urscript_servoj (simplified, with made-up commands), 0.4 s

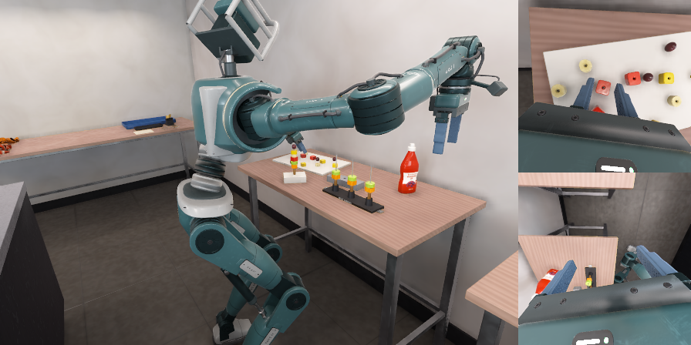R joints 108 64 -91 86 97 -106 83, 468 -409 306, 0 0 -100, -87 -50 0, 110. L joints 69 81 -94 91 -104 37 19, 490 501 53, 50 1 -86, 2 -100 0, 38. Torso joints 309. Base. Camera -161 -979 518, 24 91 -34, 96 -28 -6
right: servoj([1.8907, 1.1233, -1.5853, 1.4962, 1.6950, -1.8535, 1.4404])
right: rq_move(0)
left: servoj([1.2117, 1.4151, -1.6360, 1.5929, -1.8222, 0.6429, 0.3325])
left: rq_move(167)
set_torso([0.309])
set_base([0.000, 0.000, 0.0000])

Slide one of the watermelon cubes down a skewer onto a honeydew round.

left: servoj([1.2030, 1.4101, -1.6390, 1.5776, -1.7926, 0.6248, 0.2808])
set_base([0.000, 0.000, -0.0001])
